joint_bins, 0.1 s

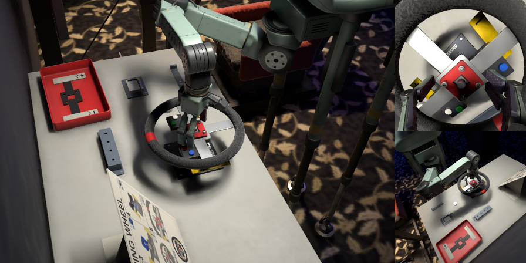R joints 34 105 -71 119 -67 99 -46, 568 188 963, 0 0 -100, 70 71 0, 97. Torso joints 617. Base. Camera 883 1000 1844, -26 -65 -71, -94 33 4

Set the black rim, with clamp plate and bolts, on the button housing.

128 128 127 128 127 127 128 229 128 128 128 128
